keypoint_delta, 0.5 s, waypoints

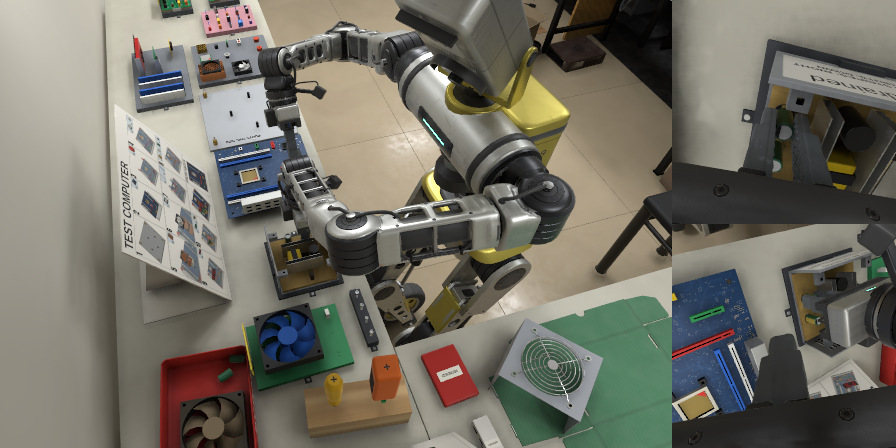R -103 826 828, 15 87 -48, 25 -50 -83, 0. L -81 953 698, 0 100 0, 29 0 -96, 14. Base. Camera 996, 0 80 60, 100 1 0

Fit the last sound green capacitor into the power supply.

R500500500 L501507499496500514504500487 B500500500
